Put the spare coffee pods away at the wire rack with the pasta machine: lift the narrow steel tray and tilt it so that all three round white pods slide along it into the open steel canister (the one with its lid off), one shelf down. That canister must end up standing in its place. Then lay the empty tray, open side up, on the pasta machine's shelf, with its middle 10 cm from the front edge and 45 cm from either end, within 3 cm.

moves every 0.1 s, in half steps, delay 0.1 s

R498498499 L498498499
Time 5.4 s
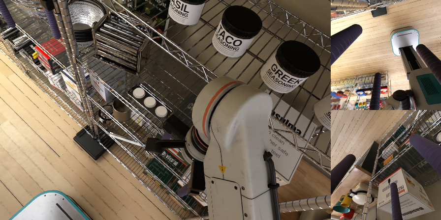C560 R533623283500600500423500563116e541604195 L435612369500600500577500436116e342571344

R494504501502488501500 L501510496502502497500
R488514506505472504500 L504530491508504493500
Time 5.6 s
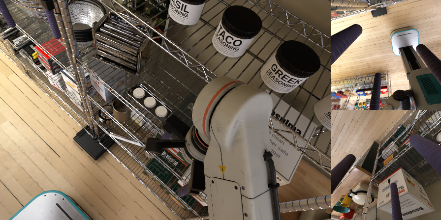C560 R533623283500600500422500562116e541604196 L435612369500600500577500436116e342570344

R483524513510450507500 L508550489513506489500
R477532518515430511500 L513568485517508487500e473542527
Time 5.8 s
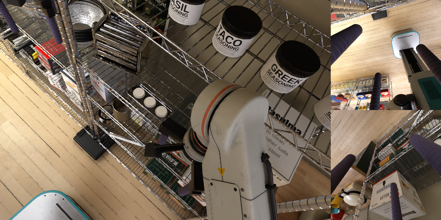C560 R531625284498600502414497551116e542606195 L436616368503600504576500435116e340572345

R475538521517420510500 L516578482521508485500e472548529
R478540523520418507500 L517578483521510485500e474544526
